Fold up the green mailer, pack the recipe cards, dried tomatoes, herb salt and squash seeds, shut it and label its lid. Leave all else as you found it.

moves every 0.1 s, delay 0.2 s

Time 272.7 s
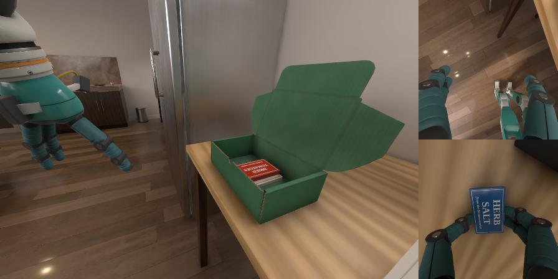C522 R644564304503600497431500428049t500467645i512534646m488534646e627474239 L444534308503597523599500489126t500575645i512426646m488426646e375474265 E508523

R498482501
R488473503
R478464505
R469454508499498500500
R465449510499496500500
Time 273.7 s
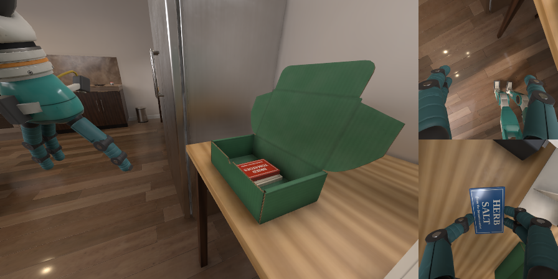C523 R623528310504600498437501422049t500467645i512534647m488534646e627458238 L444534308503597523599500489126t500575645i512426646m488426646e375474265 E508523

R460450517500489500500
R458450518499488500500
R458453519499488500500
R456455522500487500500
R453459524500485500500
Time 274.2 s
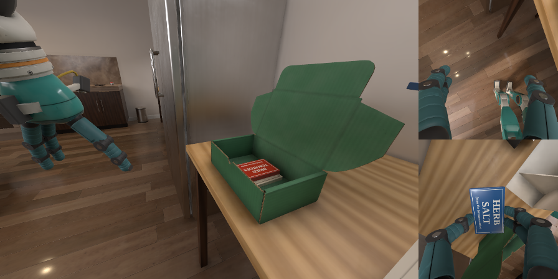C522 R601500319504600498454500411049t500467645i512534647m488534646e617447248 L444534308502597523599500489126t500575645i512426646m488426646e375474265 E508523

R448467527500482500500
R445478528500480500500
R444496527500478500500
R445514524500478500500
R449533519501479500500
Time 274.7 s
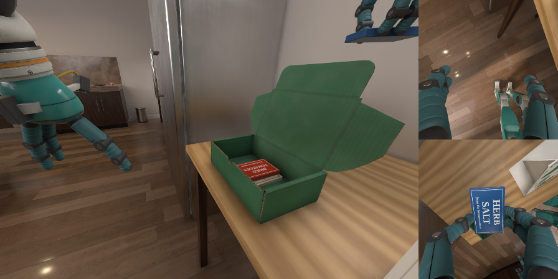C523 R574480333504600499483499401049t500467645i512534647m488534646e594440265 L444534308502597523599500489126t500575645i512426646m488426646e375474265 E508523

R456546512501481500500
R463554506500483500500
R467557502501485500500
R470561498501487500500
R474560495500490500500
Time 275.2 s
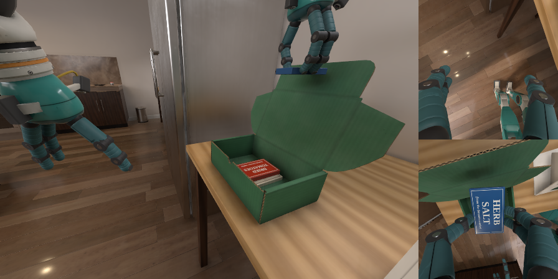C523 R548498342504600500521499402049t500467645i512534647m488534646e578449275 L444534308502597523599500489126t500575645i512426646m488426646e375474265 E508523

R477558494500494501500
R480554494
R484545494
R488533495
R493517497
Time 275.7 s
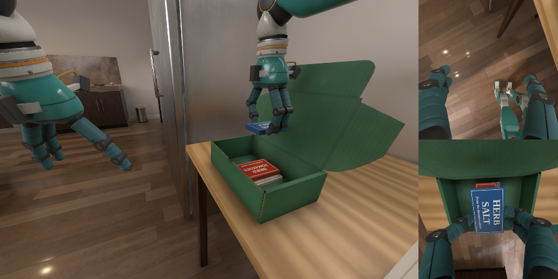C523 R534531339504600501537499407049t500467645i512534647m488534646e575465278 L444534308503597523599500489126t500575645i512426646m488426646e375474265 E508523

hold
R500500500
hold
R501503500
R503516501
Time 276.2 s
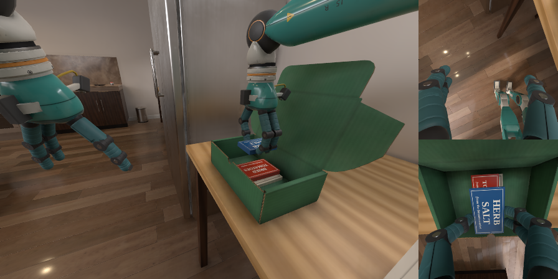C523 R531540338504600501536500407049t500467645i512534647m488534646e573470279 L444534308503597523599500489126t500575645i512426646m488426646e375474265 E508523

R505530501
R504535501
R502530501
R500522500
R500514500
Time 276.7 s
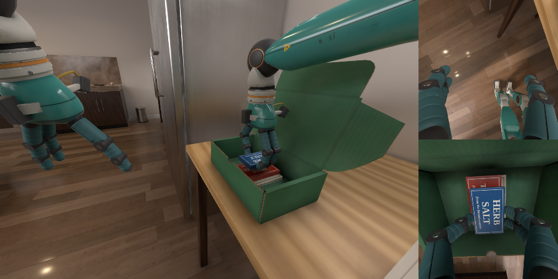C523 R532552338504600501536499407049t500467645i512534647m488534646e572476278 L444535308503597523599500489126t500575645i512426646m488426646e375474265 E508523

R500506500
R500503500t500514497i500488498m500488499
Rt500505499i500496499m500496499
Rt500499500i500501500m500501500
Rt500498500i500502500m500502500
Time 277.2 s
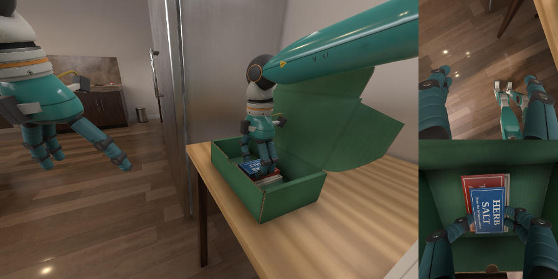C522 R532557339504600501537500407050t500467645i512534646m488534646e571480278 L444534308503597523599500489126t500575645i512426646m488426646e375474265 E508523

Rt500497500i500503500m500503500
Rt500496500i500504500m500504500
Rt500489500i500509500m500509500
Rt500487500i500507500m500507500
Rt500487500
Rt500494500i500501500
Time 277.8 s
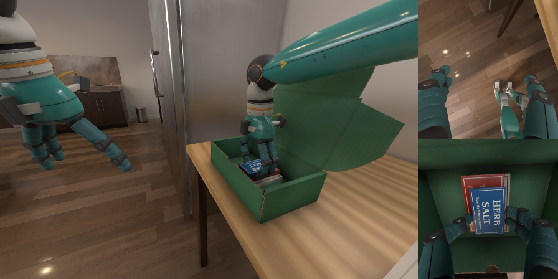C522 R532557339504600501537500407058t500463645i512539646m488539646e571480278 L444535308503597523599500489126t500575645i512426646m488426646e375474265 E508523

Rt500499500
Rt500503500
hold
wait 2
R500494499
R499488499
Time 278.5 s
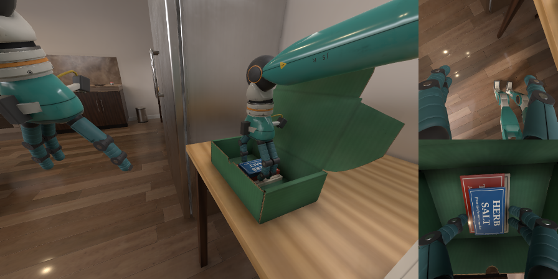C523 R532558338504600501537500407072t500455645i512543646m488544646e571480278 L444534308503597523599500489126t500575645i512426646m488426646e375474265 E508523

R498482500
R498479500
R499476499
R499475498t500497500i500504500m500504500
R505469494500502500500t500495500i500506500m500505500e512478498
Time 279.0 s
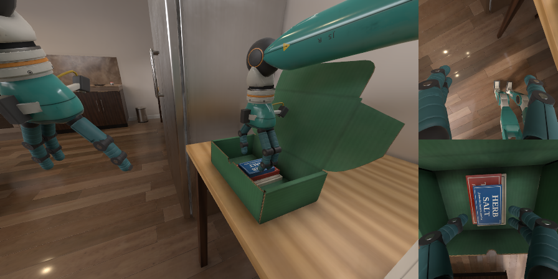C523 R532549338504600501537500407072t500455645i512543646m488544646e572476278 L444534308503597523599500489126t500575645i512426646m488426646e375474265 E508523

R512462489500504500500t500495501
R520451486500507500500i500503500
R525445485499509500500
R529442485499509500500
R531445484499509500500
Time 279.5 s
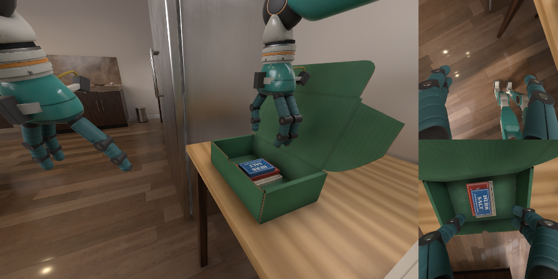C523 R538528333504600502529500404082t500450646i512549647m488548646e581463276 L444535308503597523599500489126t500575645i512426646m488426646e375474265 E508523

R536448482499509500500
R540452480499509500500
R545458476500509500500
R549465472500508500500
R552473468499507500500
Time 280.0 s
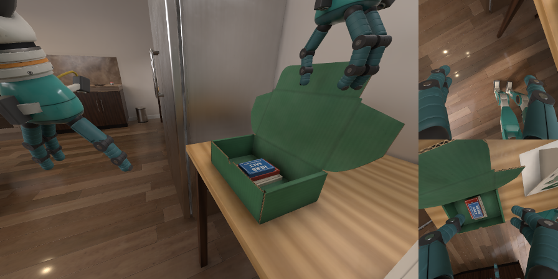C523 R557499323504600501512500401082t500449646i512549647m488548646e598448265 L444535308503597523599500489126t500575645i512426646m488426646e375474265 E508523

R553483466499507500500e535490459
R554491464499507499500
R553497462499506499500
R553503460499506500500
R553508460500505500500
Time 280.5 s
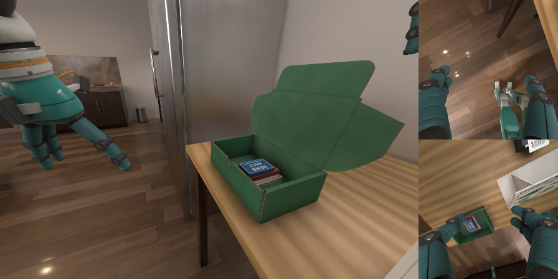C523 R586488304504600500498500400082t500449646i512549647m488548646e619441243 L444535308503597523599500489126t500575645i512426646m488426646e375474265 E508523

R552513460500505500500
R550517460499505500500
R549520460499504500500
R548522460500504500500
R547525460
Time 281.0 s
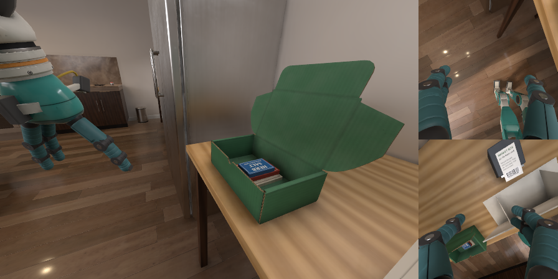C523 R614495282504600500488500401082t500449646i512549647m488548646e632444214 L444534308503597523599500489126t500575645i512426646m488426646e375474265 E508523

R545526460
R542526463500501499500
R539525466
R532522471e496501477
R524517478
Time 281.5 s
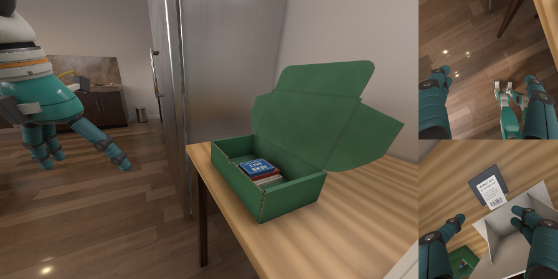C522 R639509260504600500485500401082t500449646i512549647m488548646e633444188 L444534308503597523599500489126t500575645i512426646m488426646e375474265 E508523

R513509489500500500500
R504504496
hold
hold
R500499500
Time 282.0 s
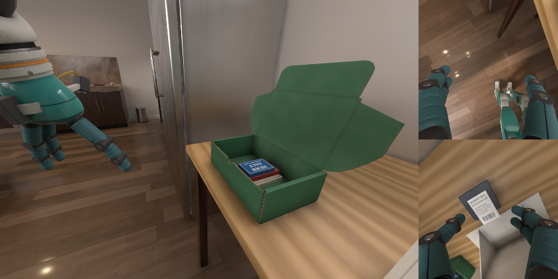C523 R648515252504600500485500401082t500449646i512549647m488548646e631444180 L444535308503597523599500489126t500575645i512426646m488426646e375474265 E508523

hold
hold
R500499500
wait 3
B499499495
B495496482
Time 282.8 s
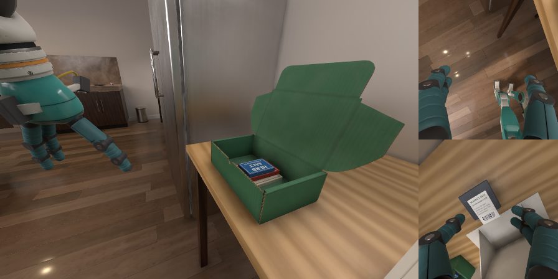C523 R648514252504600499485500401082t500449646i512549647m488548646e631444180 L444535308503597523599500489126t500575645i512426646m488426646e375474265 E508523

B490492464
B485488449
B483486441
B483487441
B486489450
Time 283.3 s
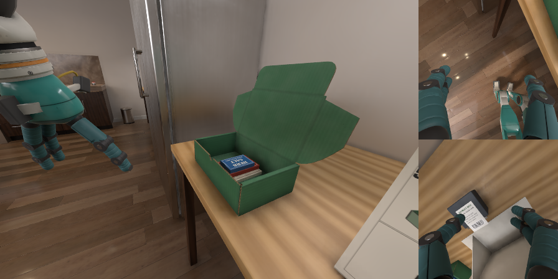C523 R648514252504600499485500401082t500449646i512549647m488548646e631444180 L444535308503597523599500489126t500575645i512426646m488426646e375474264 E508523

B490492465
B496496483
hold
hold
hold
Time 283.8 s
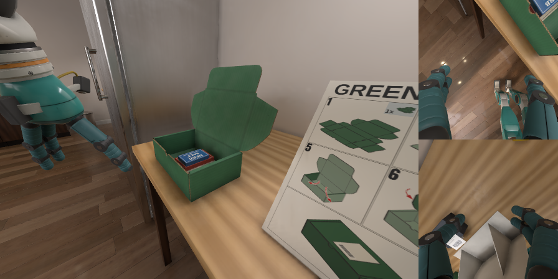C522 R648515252504600500485500401082t500449646i512549647m488548646e631445181 L444534308502597523599500489126t500575645i512426646m488426646e375474265 E508523

hold
hold
hold
hold
R510509492
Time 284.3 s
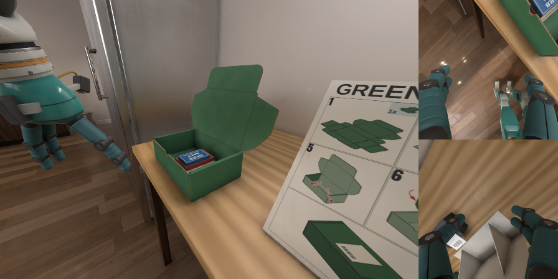C522 R648514252504600500485500401082t500449646i512549647m488548646e631444180 L444534308503597523599500489126t500575645i512426646m488426646e375474265 E508523

R522518483
R532525477
R537529474
R540532473
R540532473
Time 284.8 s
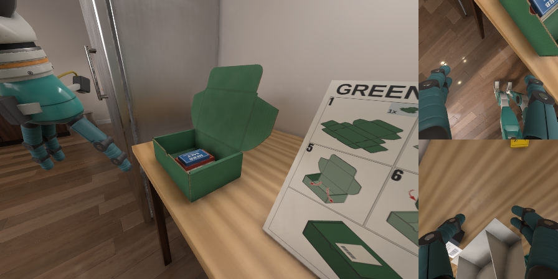C522 R656521246504600499485500401082t500449646i512549647m488548646e630444178 L444535308503597523599500489126t500575645i512426646m488426646e375474265 E508523

R540532473
R540533473
R540534473500500500500
R538534473
R534532475
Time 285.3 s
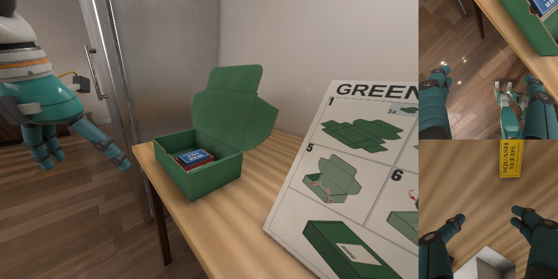C522 R678539231503600499485500401082t500449646i512549647m488548646e632446182 L444535308503597523599500489126t500575645i512426646m488426646e375474265 E508523

R530529477
R523523481
R517517486
R509509493
R503503498
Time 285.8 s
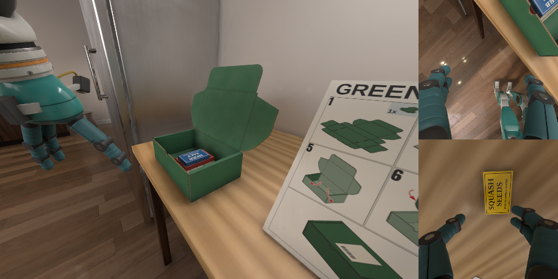C523 R695555218503600499485500401082t500449646i512549647m488548646e636455196 L444535308503597523599500489126t500575645i512426646m488426646e375474265 E508523

hold
R500500500
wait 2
R500501498
R501502496
R501502495500501500500
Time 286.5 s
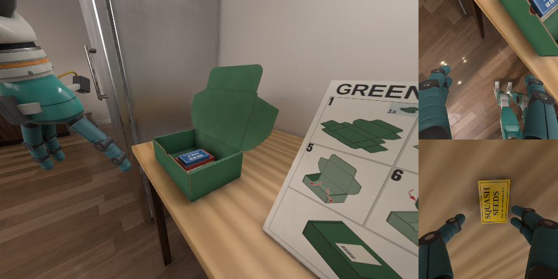C523 R698558216503600499485500401082t500449646i512549647m488548646e637457198 L444535308503597523599500489126t500575645i512426646m488426646e375474265 E508523

R501502495
R501503494
R501503496
R501504498
R500506499
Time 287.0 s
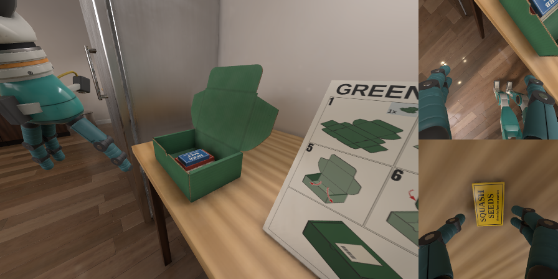C523 R699559213504600499484500401082t500449646i512549647m488548646e637458198 L444535308503597523599500489126t500575645i512426646m488426646e375474265 E508523

R500506500
R500505501
R500505500
R500505500
R500505500
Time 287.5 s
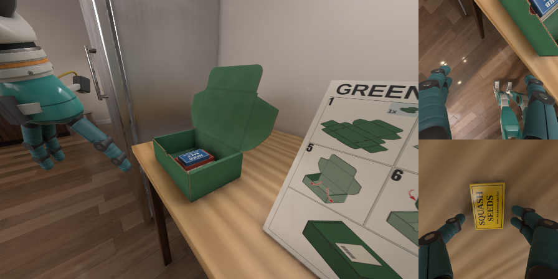C523 R699562213503600499484500401082t500449646i512549647m488548646e637460199 L444535308503597523599500489126t500575645i512426646m488426646e375474265 E508523

R500505500
R500505500
R500500500m500501501
hold
hold
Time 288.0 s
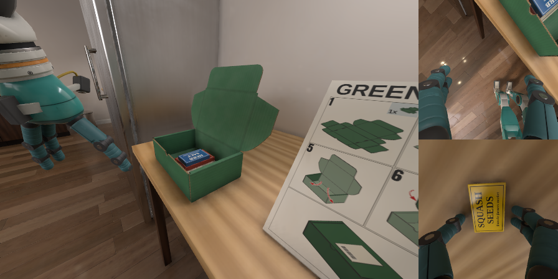C523 R699564213504600499484499401082t500449646i512549647m488548646e638462200 L444535308503597523599500489126t500575645i512426646m488426646e375474265 E508523

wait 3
R500501500t500504500i500496500m500497500
R500502501t500512500i500488500m500488500
Ri500488500
Rt500509500i500488500m500488500
Rt500507500i500495500m500488500
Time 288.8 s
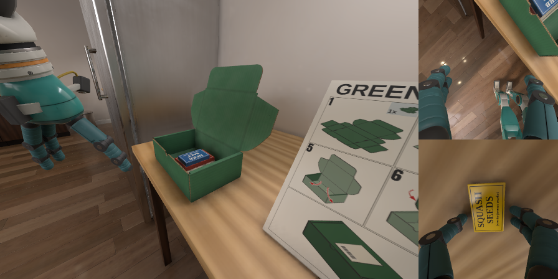C522 R699563213503600499484499401072t500456646i512543647m488547646e638462200 L444535308503597523599500489126t500575645i512426646m488426646e375474265 E508523

Rt500504500i500495500m500494500
Rt500501500i500496500m500495500
Rt500499499i500499500m500495500
hold
R500502501
hold
